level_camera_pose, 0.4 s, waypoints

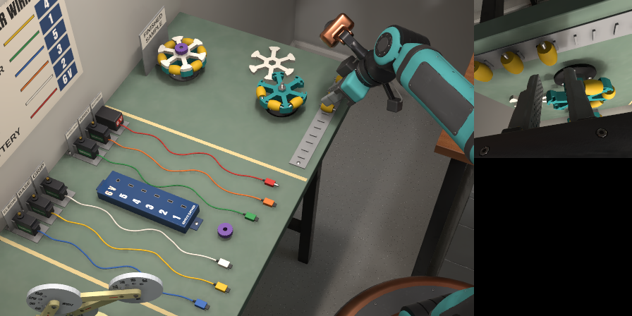R 177 1107 1054, -50 82 29, -50 0 -87, 25. Camera 1164, -2 78 62, 100 2 0
R544777513450582529450500413025

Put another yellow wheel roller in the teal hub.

R546778513448581526456500410025
